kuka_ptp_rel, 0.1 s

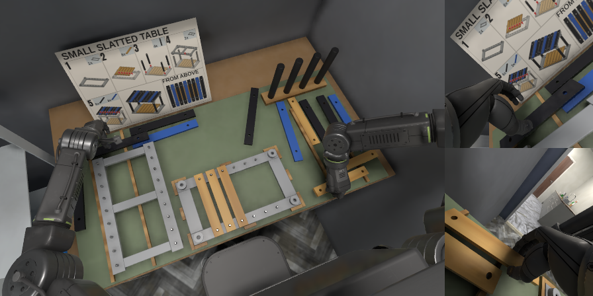R joints 89 64 -131 115 100 -76 -135, 271 -308 54, 0 0 -100, -100 1 0, 25, tips 12 18 104, 20 55 106, 5 56 104, -8 35 48, -18 34 44. L joints 59 45 -67 69 53 -48 28, 655 318 98, 0 0 -100, -100 0 0, 38, tips 13 -14 104, 20 -65 105, 6 -64 105, -9 -34 55, -19 -34 49. Torso joints 818. Base. Camera 211 103 847, 35 -15 -92, -35 -94 2

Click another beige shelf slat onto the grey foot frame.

R: PTP_REL {A1 0.46, A2 -1.13, A3 1.14, A4 -0.32, A5 3.03, A6 1.33, A7 4.41}
R: GRIP(10.0)
L: PTP_REL {A1 0.07, A2 -0.03, A3 0.00, A4 -0.03, A5 0.04, A6 -0.08, A7 -0.04}
L: GRIP(37.9)
